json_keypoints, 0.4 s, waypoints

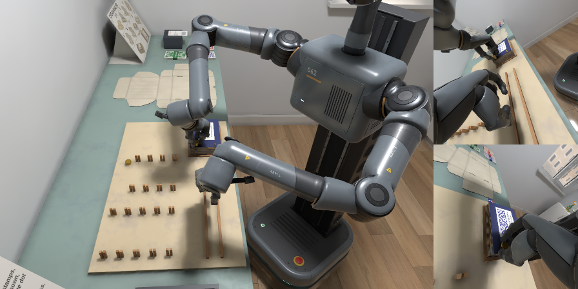R 433 -275 72, 0 0 -100, -93 -38 0, 13, tips 16 33 123, 25 63 124, 6 61 124, -13 40 64. L 538 -36 78, -2 0 -100, 36 93 -1, 12, tips 17 -26 107, 26 -67 109, 6 -44 74, -13 -40 67. Base. Camera 924 459 814, -48 -59 -65, -80 60 3
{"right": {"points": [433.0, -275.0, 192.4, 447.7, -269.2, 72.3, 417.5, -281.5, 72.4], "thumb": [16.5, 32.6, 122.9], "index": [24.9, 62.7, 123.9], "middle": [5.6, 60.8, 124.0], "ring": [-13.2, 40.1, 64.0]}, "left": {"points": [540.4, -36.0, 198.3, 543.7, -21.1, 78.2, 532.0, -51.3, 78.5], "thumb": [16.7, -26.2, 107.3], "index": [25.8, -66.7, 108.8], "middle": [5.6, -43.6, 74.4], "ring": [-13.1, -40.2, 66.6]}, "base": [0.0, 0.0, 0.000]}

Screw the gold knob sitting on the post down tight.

{"right": {"points": [432.6, -276.9, 192.3, 440.7, -282.0, 72.2, 423.1, -272.6, 72.3], "thumb": [18.4, 44.0, 120.1], "index": [25.0, 58.1, 123.3], "middle": [5.6, 54.8, 122.2], "ring": [-13.2, 40.3, 59.2]}, "left": {"points": [540.1, -36.4, 199.0, 543.4, -21.4, 78.8, 531.7, -51.7, 79.1], "thumb": [16.8, -25.6, 107.3], "index": [25.3, -66.8, 108.7], "middle": [5.6, -43.6, 74.5], "ring": [-13.2, -40.4, 66.3]}}
